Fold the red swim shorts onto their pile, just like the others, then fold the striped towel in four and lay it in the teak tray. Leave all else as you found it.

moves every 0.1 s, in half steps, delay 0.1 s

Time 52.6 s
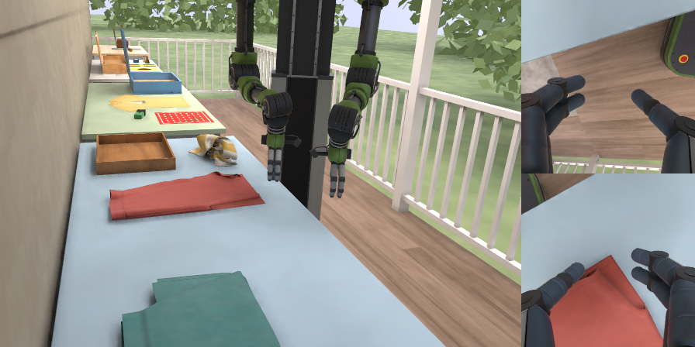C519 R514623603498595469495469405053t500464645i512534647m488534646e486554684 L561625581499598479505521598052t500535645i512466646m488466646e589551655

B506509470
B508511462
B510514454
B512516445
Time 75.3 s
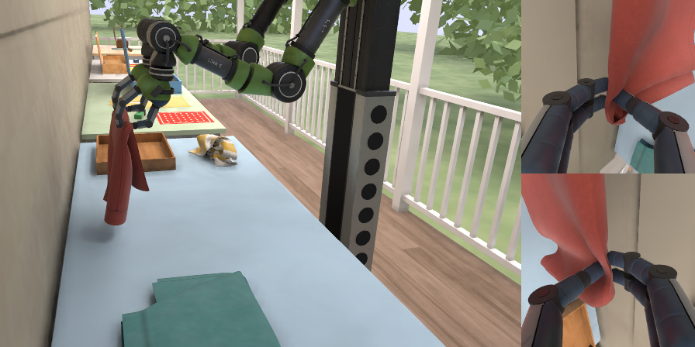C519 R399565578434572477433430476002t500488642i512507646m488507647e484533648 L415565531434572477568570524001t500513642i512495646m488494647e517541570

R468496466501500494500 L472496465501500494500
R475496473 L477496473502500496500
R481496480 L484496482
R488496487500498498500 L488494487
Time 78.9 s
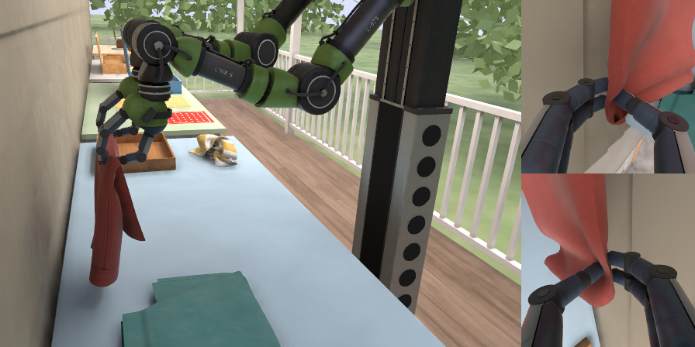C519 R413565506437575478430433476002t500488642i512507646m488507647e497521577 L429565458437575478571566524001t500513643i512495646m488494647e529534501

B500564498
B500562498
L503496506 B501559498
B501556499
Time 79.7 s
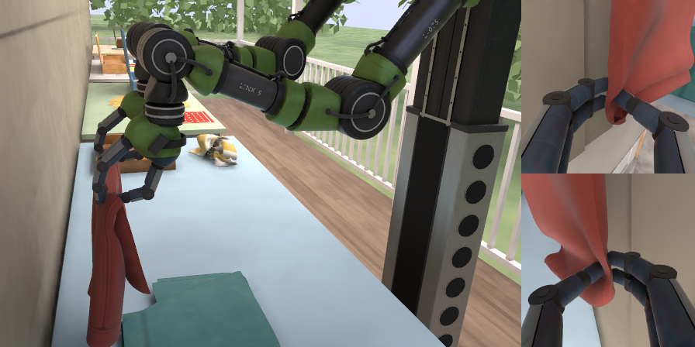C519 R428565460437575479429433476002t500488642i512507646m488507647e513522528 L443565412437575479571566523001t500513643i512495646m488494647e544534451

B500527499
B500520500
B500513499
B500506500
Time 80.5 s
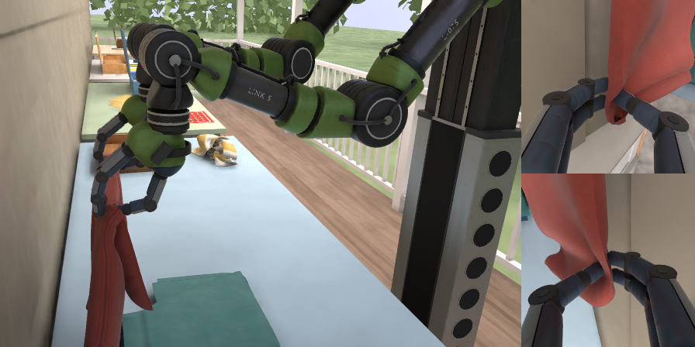C519 R430565452437575479429433477002t500488642i512507646m488507647e516522520 L446565405437575479571566523001t500513643i512495646m488494647e547534443

hold
hold
hold
hold
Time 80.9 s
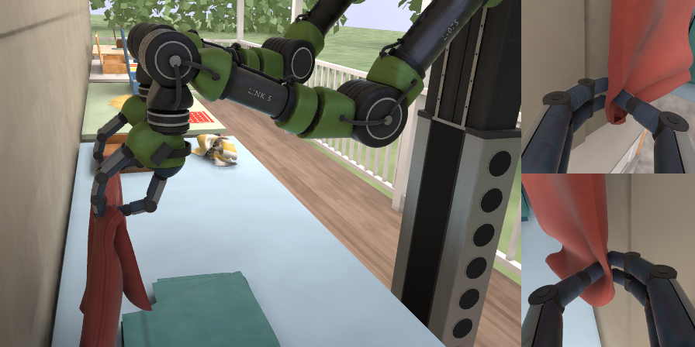C519 R431565452437575479429433476002t500488642i512507646m488507647e516521520 L446565404437575479571566523001t500513643i512495646m488494647e547534443

hold
hold
hold
hold
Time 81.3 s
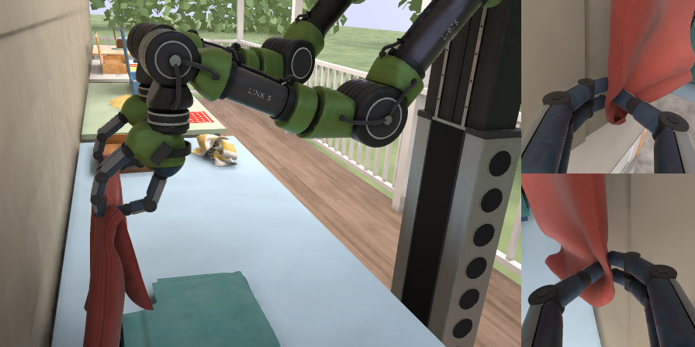C519 R430565452437575479429433476002t500488642i512507646m488507647e516522519 L446565404437575479571566523001t500513643i512495646m488494647e547534443

R500498502 L500498502
R496498501498500502500 L496498501498500502500
R488500500499500504500 L490500500499500504500
R482502499497500507500 L484502498497500507500
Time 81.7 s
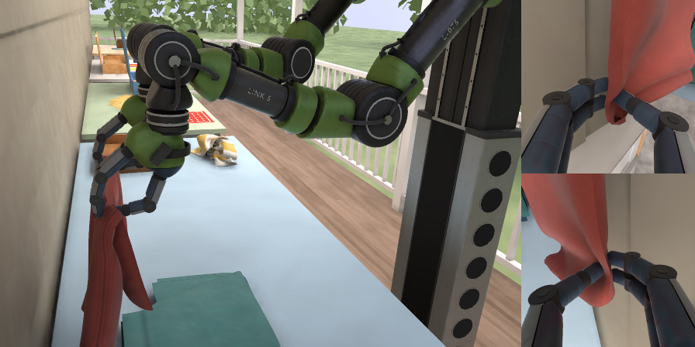C519 R430565452436574479430433477002t500488642i512507646m488507647e516521519 L445565404436574479571567523001t500513643i512495646m488494647e547533442

R475506498497500509500 L475504498497500509500
R471510496496500511500 L471508496496500511500
R469518495496500515500 L469516497496500515500
R471526494495500519500 L473524496495500519500
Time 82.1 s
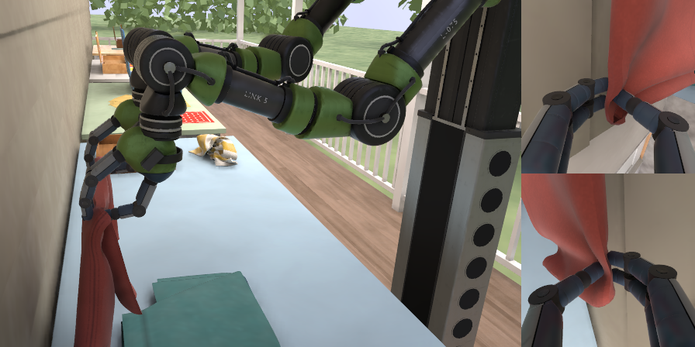C519 R426566451433571478433430478002t500488642i512507646m488507647e515520519 L441566403433571478568570522001t500513642i512495646m488494647e546533442

R481536497493500519500 L484534498493500519500
R494542501493500519500 L494540501493500519500
R503546504494500517500 L502546502494500517500
R507546505494500517500 L505544503494500517500
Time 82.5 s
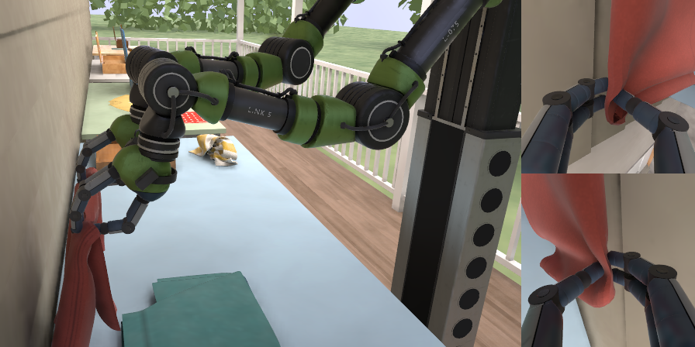C519 R422572450427563476440423480002t500488642i512507646m488507647e516521520 L438572402427563476560577520001t500513642i512495646m488494647e548535443

R515542508496500513500 L515542506496500515500
R526536510496500511500 L526536510496500513500
R535528515498500510500 L536528513
R543522518497500509500 L543522516497500509500
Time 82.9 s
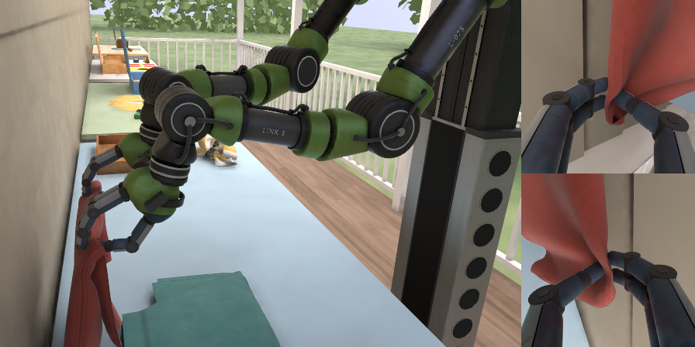C519 R424579450422558474445418482002t500488642i512507646m488507647e519526522 L440579403422557474554582518001t500513642i512495646m488494647e554539445

R545518518497500509500 L547518517497500507500
R547516517497500507500m500473484 L547518517497500507500
R545518518497500507500 L547518515497500507500
R545520518 L545520516
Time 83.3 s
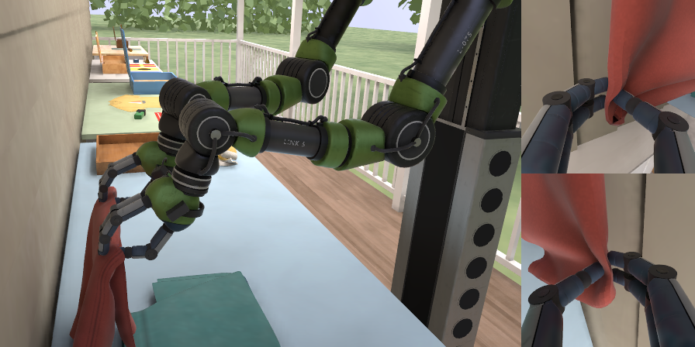C519 R432582453420554474449416483002t500488642i512507646m488507647e528535528 L447582406420554474551584517001t500513642i512495646m488494647e564545449

R545522518499500504500 L545520516499500504500
R545520516499500504500 L543520516499500504500
R543518516499500504500 L543518516499500504500
R541516516499500504500 L543516516
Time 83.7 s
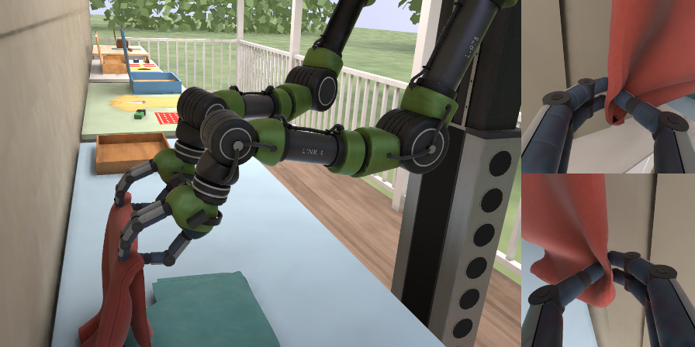C519 R438586455419552473451415484002t500488642i512507646m488507647e532538531 L453586407419552473549586516001t500513642i512495646m488494647e569547451

R537514515 L539514514498500502500
R532512513 L532510511498500502500
R524508509498500502500 L524508509498500502500
R517506508 L517504508
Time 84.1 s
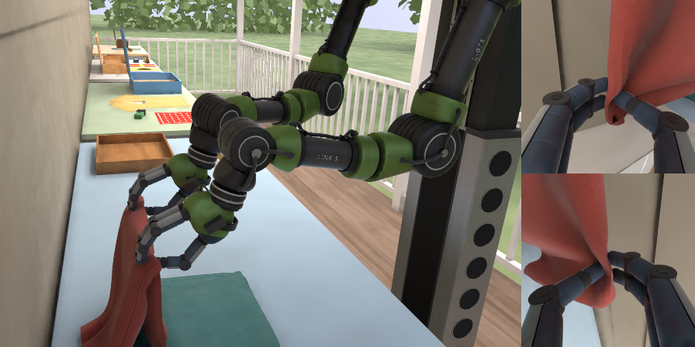C519 R443588457418551473452414484002t500488642i512507646m488507647e537542534 L459588409418551473548586516001t500513642i512495646m488494647e576550454

hold
L505500503
hold
R503498504
hold
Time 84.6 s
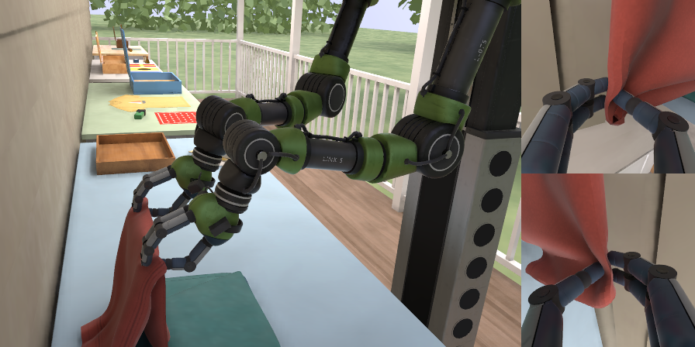C519 R445589457418550473452413485002t500488642i512507646m488507647e539543535 L460589410418550473548586516001t500513642i512495646m488494647e578550454

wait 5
R505500503 L505498503
R507500505 L509498503
R513502506 L513500506
R517502508500500502500 L519502505
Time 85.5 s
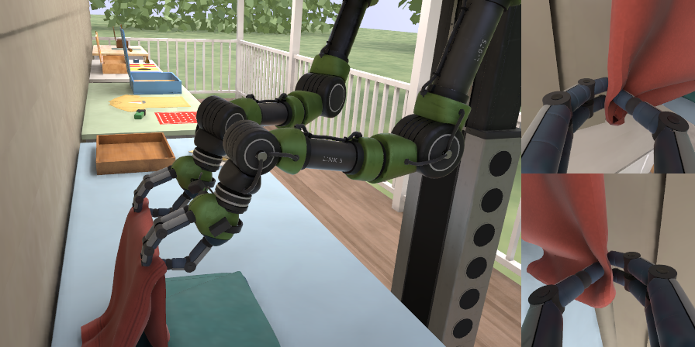C519 R445589457418550473452414485002t500488642i512507646m488507647e539543536 L461589410418550473548586516001t500513642i512495646m488494647e579551455

R524506509 L524506509
R528508510 L530510510
R532512511 L534512511500500502500
R536516513 L538514512
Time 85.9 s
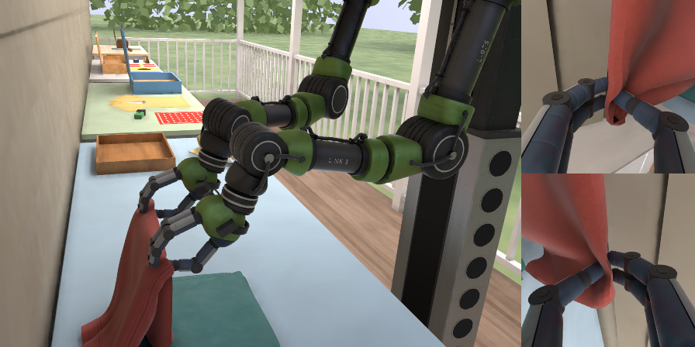C519 R448590459418550473453413485002t500488642i512507646m488507647e542545538 L464590411418550473548586516001t500513642i512495646m488494647e582552456

R541518514 L541518514
R543520516 L543520514
R545524518 L543524516
R543526516 L545526516
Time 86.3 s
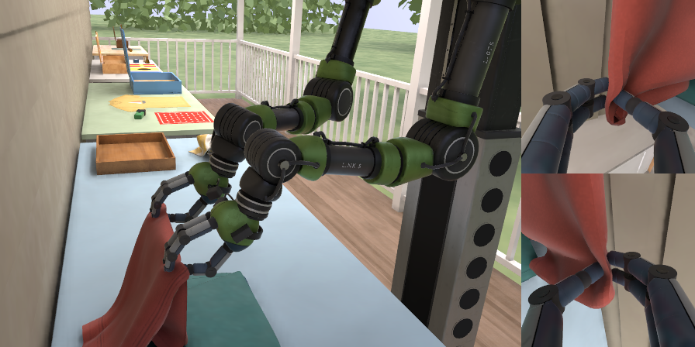C519 R454593460418550473453413484002t500488642i512507646m488507647e545547541 L469593413418550473547587516001t500513642i512495646m488494647e587553458

R543528516 L543528516
R541528516 L543528514
R541530516 L541530514
R541532514 L541532514
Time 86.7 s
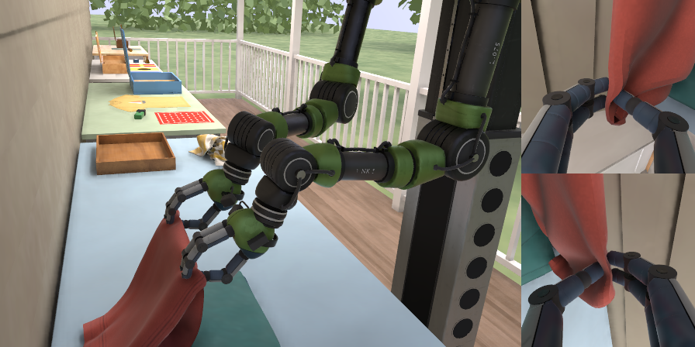C519 R461598463418550473453413485002t500488642i512507646m488507647e550549545 L477598415418550473547587516001t500513642i512495646m488494647e595554461

R541534514 L539532514
R539534514 L539534514
R537536515 L538534512
R537536515 L538536512
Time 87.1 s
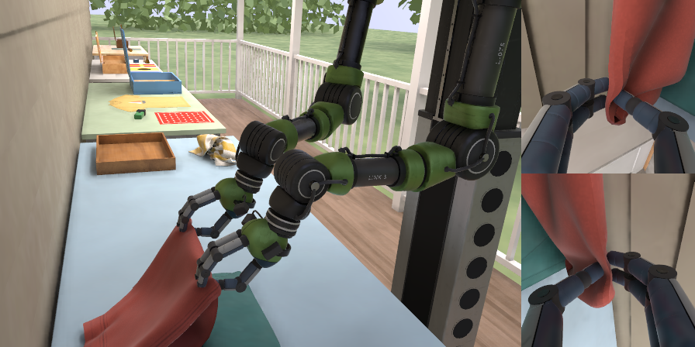C519 R466603464418550473453413484002t500488642i512507646m488507647e553550548 L482603417417550473547587516001t500513642i512495646m488494647e599554463

R536536513 L538536512
R537536515 L536536513
R536536513 L536536513
R536536513 L536536513
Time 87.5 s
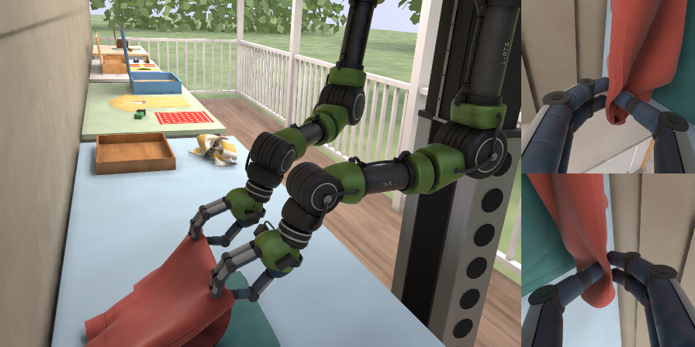C519 R472609466418550473453413485002t500488642i512507646m488507647e555551550 L487609418418550473547587516001t500513642i512495646m488494647e604554465

R537536515 L536536513
R537536515 L536534513
R537536515 L538536512
R536536513 L536534513
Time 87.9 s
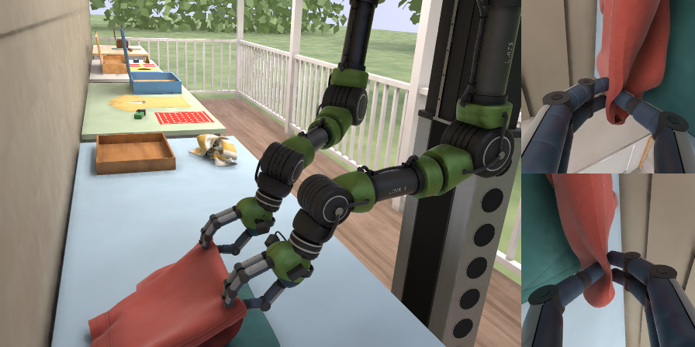C519 R478615468417550473453413485002t500488642i512507646m488507647e558552553 L493615420417550473547587516001t500513642i512495646m488494647e609554467

R536536513 L539536514
R536536513 L536536513
R536536513 L536536513
R537536515 L538536512
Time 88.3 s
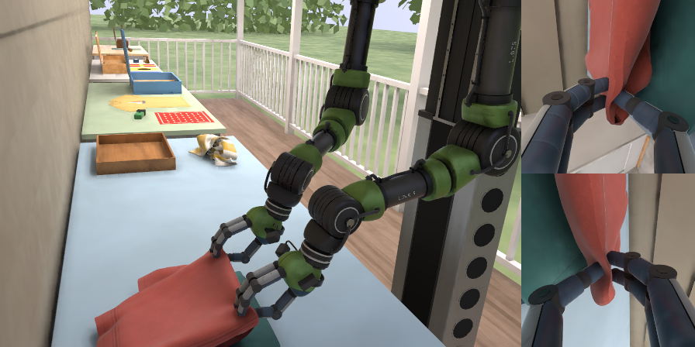C519 R483620470418550473453413484002t500488642i512507646m488507647e560553555 L498620422417550473547587516001t500513642i512495646m488494647e612553468

R534536513 L536534513
R534534513 L534534511
R530530510 L532530511
R526526510 L526526508
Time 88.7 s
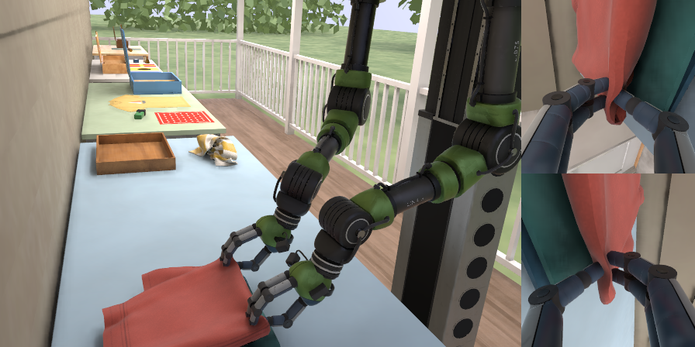C519 R488626471417550473453413484002t500488642i512507646m488507647e561553556 L503626424417550473547587516001t500513642i512495646m488494647e615553470

R522522509 L522522509
R517518508 L517518506
R513514506 L515514506
R511510504 L511510504
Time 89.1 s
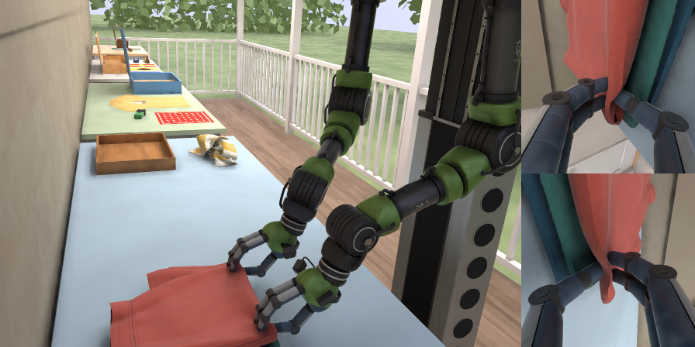C519 R492631473417550473453413485002t500488642i512507646m488507647e562553557 L507630425417550473547587516001t500513642i512495646m488494647e617552471

hold
hold
hold
hold
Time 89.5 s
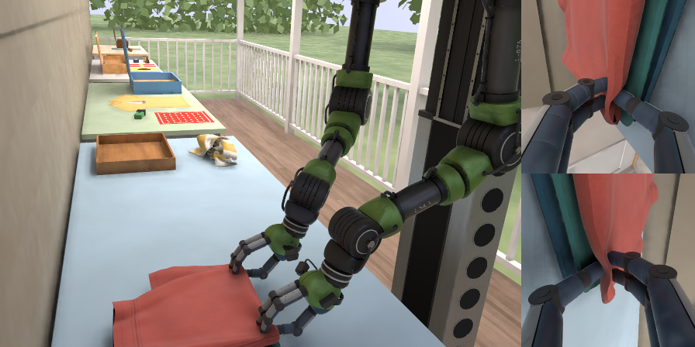C519 R492632473417549473453413485002t500488642i512507646m488507647e562553557 L508631425417549473547587516001t500513642i512495646m488494647e617552471

R507494503t500525487i500479488m500477487 L507498503500500498500t500475487i500522487m500523486
R509490505502500498500t500511495i500494495m500492494 L511494504t500489495i500506494m500507494
R511486504t500493502i500511500m500510499 L513490504t500506502i500488500m500488499
R511486504t500487503i500517501m500517500 L513488504t500513503i500481500m500482500
R510486502t500485503i500517501m500518500 L511486504t500515504i500481501m500481501
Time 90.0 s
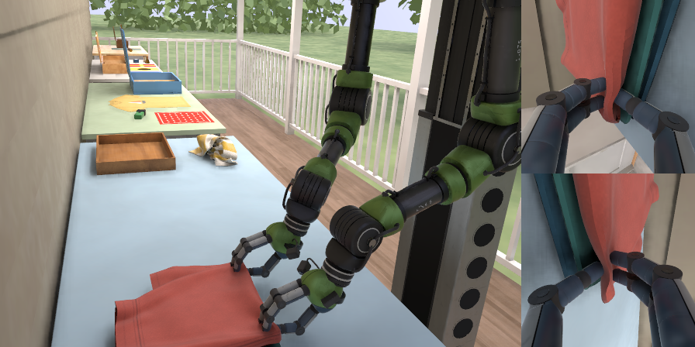C519 R493631474418551473452414484009t500485643i512512645m488512646e563553558 L509631426418550473548586516009t500515643i512489646m488489646e618552471

R509488503i500511501m500512501 L509488505t500513503m500488501
R506490501t500497500i500504500m500504500 L509492505t500511502i500496500m500496500
R504492501 L507494503
R504492501t500501500i500499500m500499500 Lt500507501m500501500
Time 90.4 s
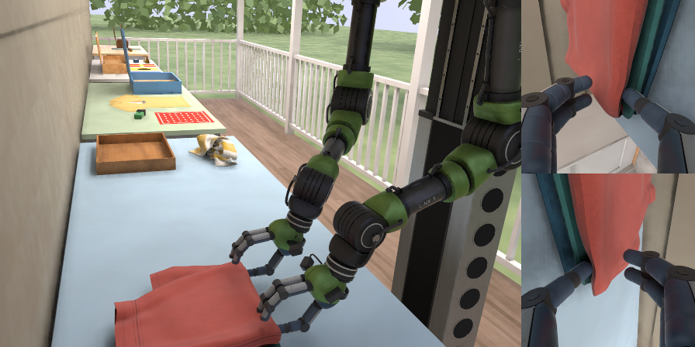C519 R495629474418551473452414484035t500473645i512525646m488526646e563553559 L510629426418550473547587515035t500526646i512474646m488474647e620552472

R507494503 L507496503
R511496504 L511498504t500504500
R513498506 L515498506
R519498507 L517498508t500499500
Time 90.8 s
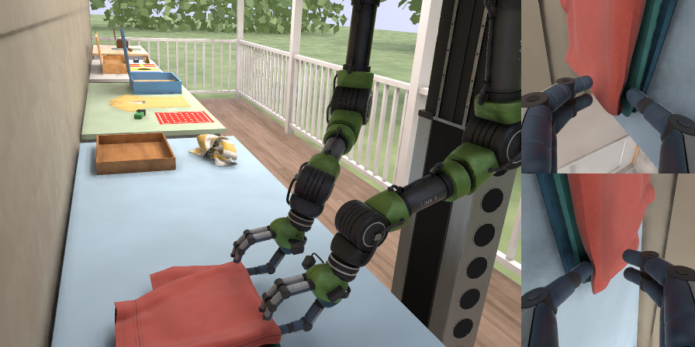C519 R496628474418551473452414484033t500474645i512524646m488525646e564553560 L511629427418550473548586516038t500530646i512475646m488475647e621551473

R524498509 L522498509t500496500
R530496510 L528498510t500495500
R534496511 L534496511
R537494515 L538492512
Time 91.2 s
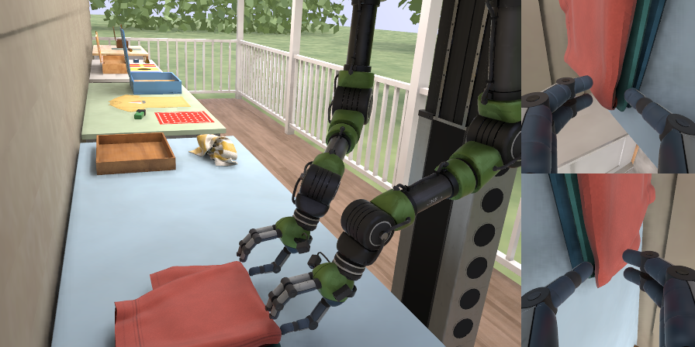C519 R500628475418551473452414484033t500474645i512524646m488525646e565554563 L515628428418550473548587516034t500526646i512475646m488475647e624550475

R539490514 L541488514
R539484514 L539484514
R538478512 L537478515
R534472511 L534472511
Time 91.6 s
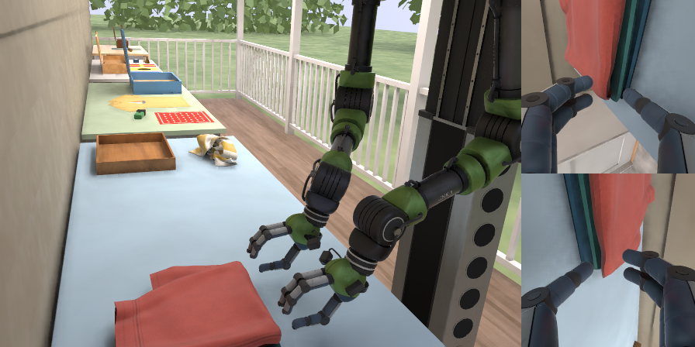C519 R506626477418551473452414484033t500474645i512524646m488525646e567554567 L521626430418550473548587516034t500526646i512475646m488475647e629548478

R528468510 L530468510
R524468509 L524466509
R517468508 L517468508
hold
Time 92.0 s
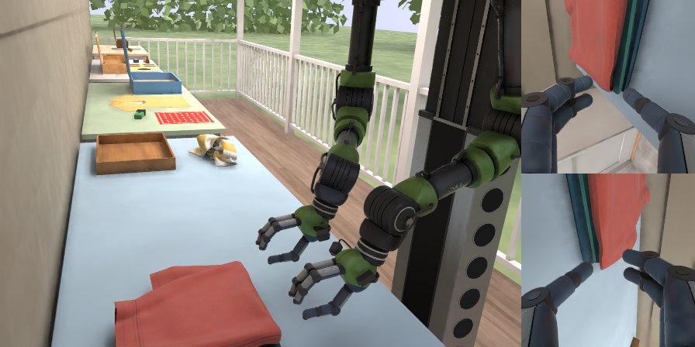C519 R510621479418551473452414484033t500474645i512524646m488525646e568554571 L525621431418550473548587516034t500526646i512475646m488475647e634546481

hold
R502494502 L502494502
hold
hold
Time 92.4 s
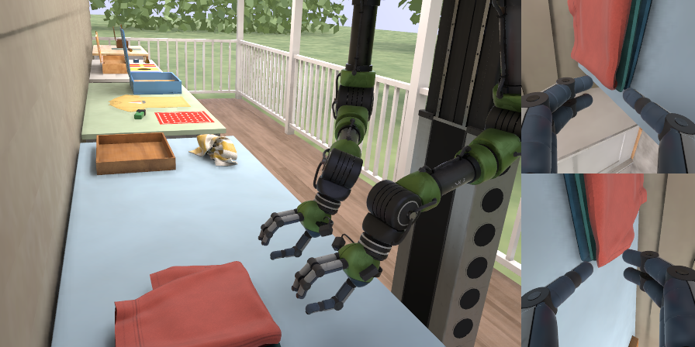C519 R510619479418551473452414484033t500474645i512524646m488525646e568554572 L526620431418550473548587516034t500526646i512475646m488475647e635546481

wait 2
R500500500
R500502498
hold
L500500500
hold
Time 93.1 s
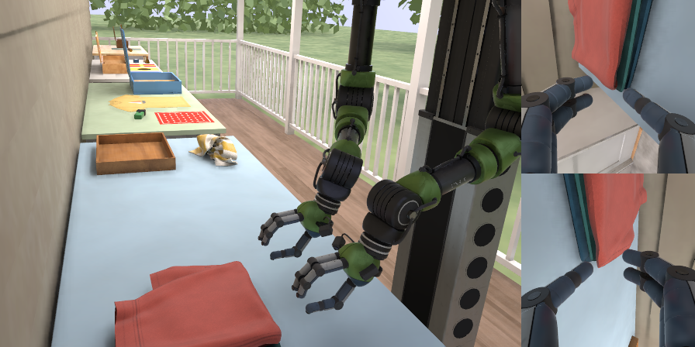C519 R510620479418551473452414484033t500474645i512524646m488525646e568554571 L526620431418550473548587516034t500526646i512475646m488475647e635546481

hold
R500492502500500498500t500491500i500509500m500509500 L500492502502500498500t500508500i500492501m500492500
R500482502501500494500t500490500i500510500m500510500 L500484502501498496500t500510500i500491501m500490500
R497464505504500489500t500492500m500508500 L498468500502496490500i500492500
R493450505506500483500 L496456501504496485500m500496500
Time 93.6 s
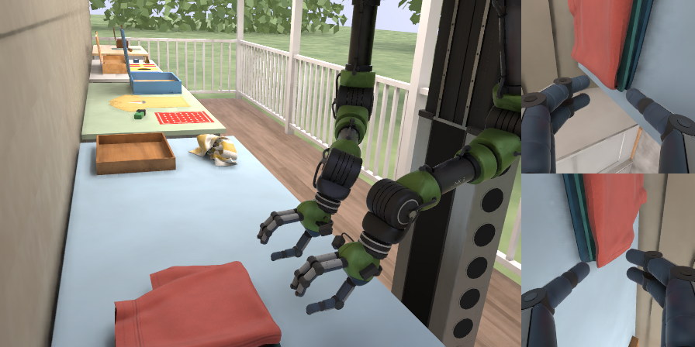C519 R510619479418551473451414484045t500468645i512530647m488531646e568554572 L526619431418551473548586516045t500531646i512470647m488470647e635546481

R487438506509500476500 L488444498507494479500
R481432507510500470500 L484440498510492474500
R477438508511500466500 L477446497512490472500
R471448508511500464500 L471456496514490470500
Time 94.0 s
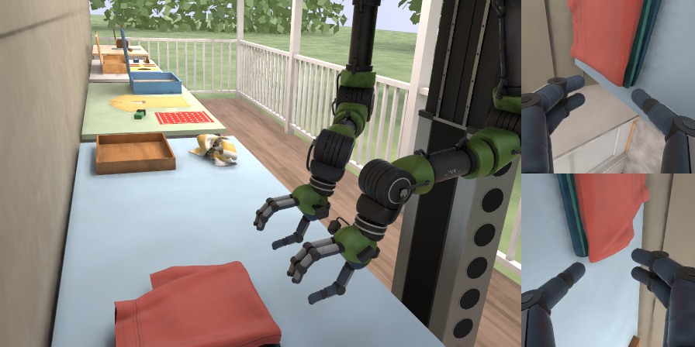C519 R509611480425561475442421481052t500465645i512534646m488534646e568554571 L525612431425560472556580520052t500535646i512466647m488466647e633547479

R462460506511500464500 L465466495513490468500
R456466503511500464500 L457472494515490467500
R446472502513502464500 L448476492515490467500
R439476501513502464500 L442478490515490467500
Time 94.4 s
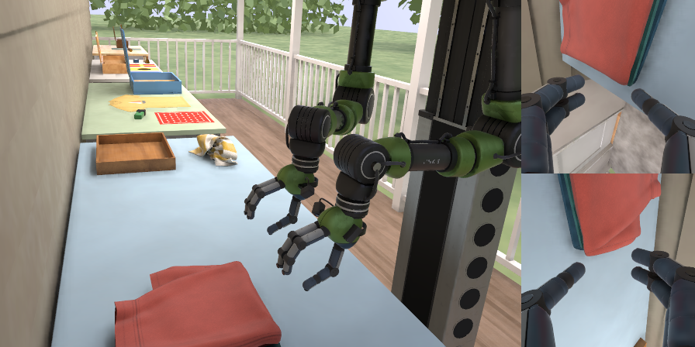C519 R504604480439576479428435476052t500465645i512534646m488534646e565554564 L520606430437573473567568529052t500536646i512466647m488466647e623551472

R437482499511502466500 L440484491514490470500
R439486499509500468500 L442486490512490472500
R451490499509500476500 L452490493509492478500
R464492499506500483500 L465492495506496485500
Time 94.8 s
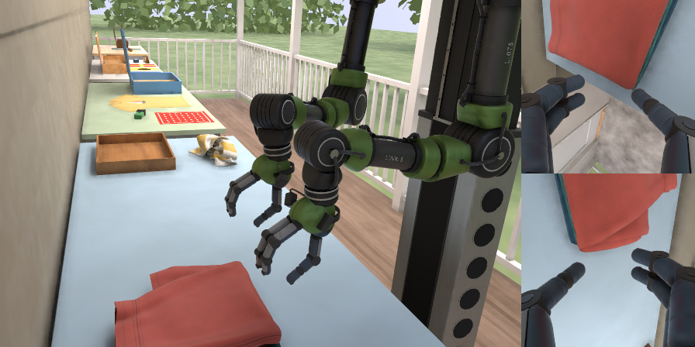C519 R494601480454588485417452473052t500465645i512534646m488534646e556552553 L511604429452585477575553538052t500536646i512466647m488466647e605554465

L482496499503498491500
R492496501501500496500
L500498502
hold
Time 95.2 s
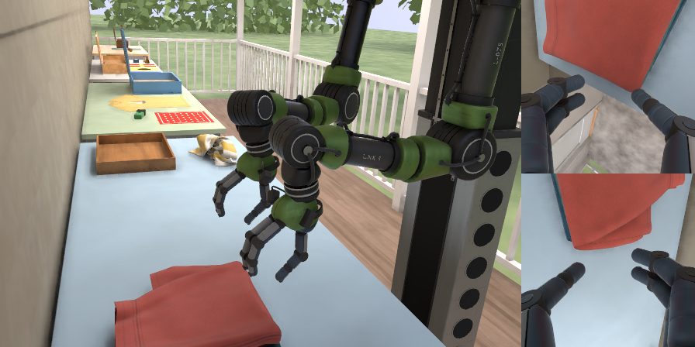C519 R490600480461591487413459472052t500465645i512534646m488534646e551550549 L506603428459588478578547541052t500536646i512466647m488466647e597554462

hold
hold
hold
hold
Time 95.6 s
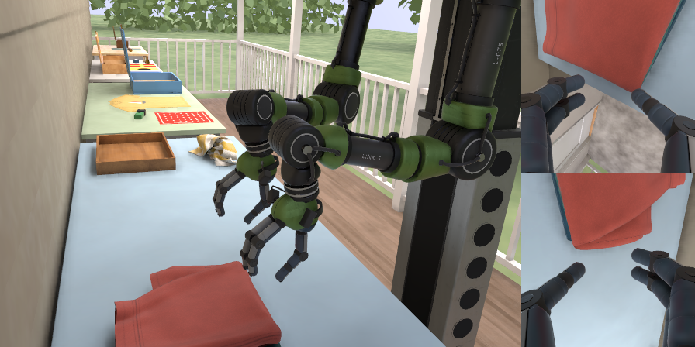C519 R489600480461591487413459472052t500465645i512534646m488534646e551550549 L506603428459588478578547541052t500536646i512466647m488466647e597554462

B500497500
B499492500
B498486500
L501496506500500500500 B497480501
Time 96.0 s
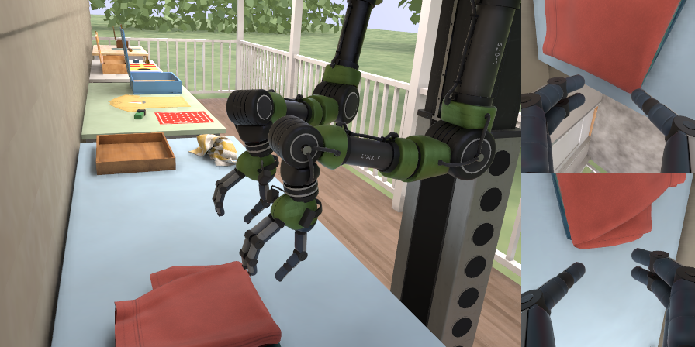C519 R489600481461591488413459471052t500465645i512534646m488534646e550550550 L506603429458588478578547541052t500536646i512466647m488466647e597554463

B497474501
B496469501
L501498504 B496464500
B495458501
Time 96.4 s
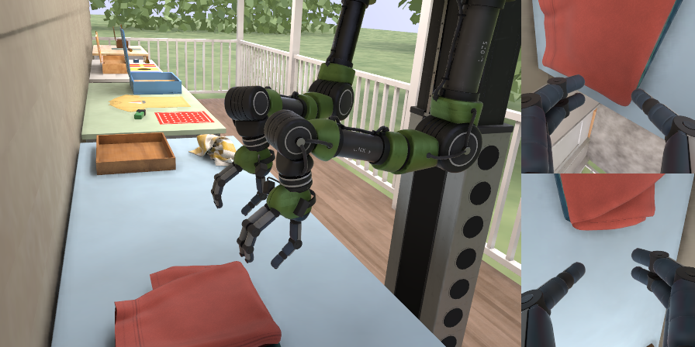C519 R487600493461591487413459471052t500465645i512534646m488534646e549550560 L504603441459588478578547541052t500536646i512466647m488466647e595554473

B494453501
B493449501
B493445501
B493441501
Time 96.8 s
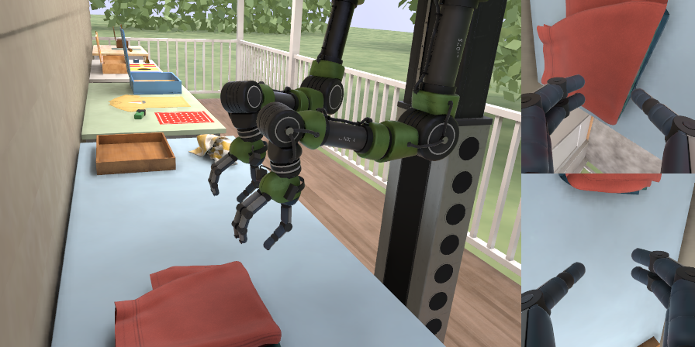C519 R483600512461591487413459471052t500465645i512534646m488534646e545550578 L501603460459588478578547542052t500536646i512466647m488466647e591554492

B492437501
B492434501
B492431501
B491428501
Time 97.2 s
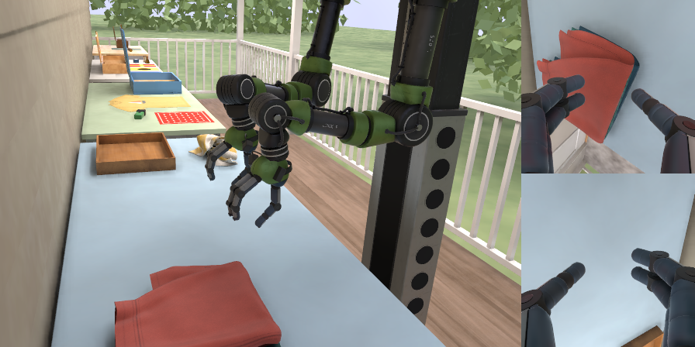C519 R478600541461591487414459471052t500465645i512534646m488534646e538550610 L495603489459588478578547542052t500536646i512466647m488466647e585554524

B491426502
B491425502
B491424502
B490423501
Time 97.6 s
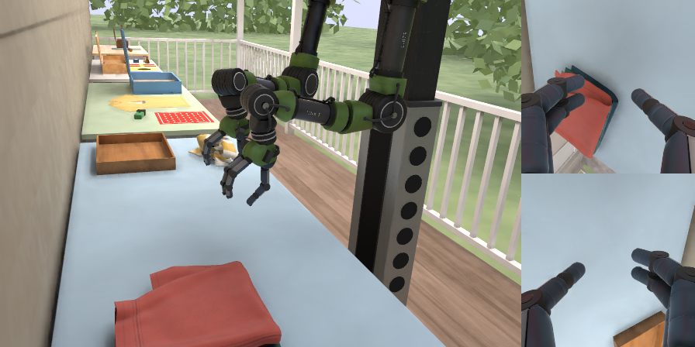C519 R472600568461591487414459470052t500465645i512534646m488534646e533550633 L490603516459588478578547542052t500536646i512466647m488466647e581554547

B490422501
B490423501
B491424502
B491425502
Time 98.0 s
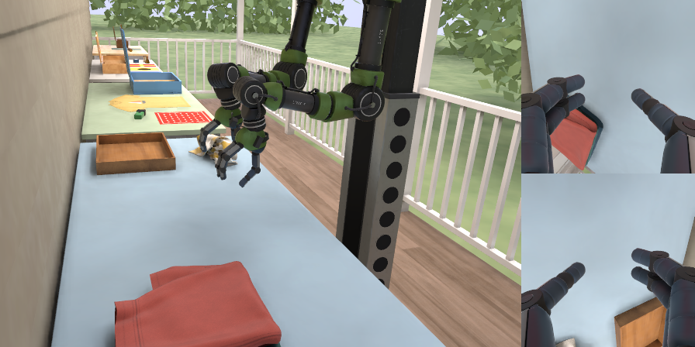C519 R466600599461591487414459470052t500465645i512534646m488534646e527550665 L484603547459588477577547542052t500536646i512466647m488466647e574554579

B491426501
B491429501
B491431501
B492434502
